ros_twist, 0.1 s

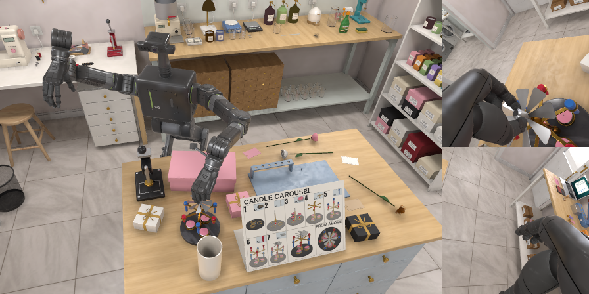R 481 -248 454, 0 0 -100, 100 0 0, 96, tips 15 -12 123, 21 106 124, 4 106 125, -13 107 122, -28 104 102. L 665 353 196, 4 -1 -100, -95 31 -5, 2, tips 16 -36 124, 15 -61 125, 7 -45 63, -10 -43 56, -22 -42 51. Base. Camera 1431 575 1186, -73 -14 -67, -21 98 2

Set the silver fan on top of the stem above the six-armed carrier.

right_twist: {linear: {x: 0.000, y: 0.000, z: 0.000}, angular: {x: 0.00, y: 0.00, z: 0.00}}
right_gripper: {position: 0.096}
right_thumb: {thumb_x: 0.000, thumb_y: 0.000, thumb_z: 0.000}
right_index: {index_x: 0.000, index_y: 0.000, index_z: 0.000}
right_middle: {middle_x: 0.000, middle_y: 0.000, middle_z: 0.000}
right_ring: {ring_x: 0.000, ring_y: 0.000, ring_z: 0.000}
right_little: {little_x: 0.000, little_y: 0.000, little_z: 0.000}
left_twist: {linear: {x: 0.008, y: -0.002, z: -0.039}, angular: {x: 0.00, y: 0.00, z: 0.00}}
left_gripper: {position: 0.000}
left_thumb: {thumb_x: 0.000, thumb_y: 0.000, thumb_z: 0.000}
left_index: {index_x: 0.000, index_y: 0.000, index_z: 0.000}
left_middle: {middle_x: 0.000, middle_y: 0.000, middle_z: 0.000}
left_ring: {ring_x: 0.000, ring_y: 0.000, ring_z: 0.000}
left_little: {little_x: 0.000, little_y: 0.000, little_z: 0.000}
cmd_vel: {linear: {x: 0.000, y: 0.000}, angular: {z: 0.00}}
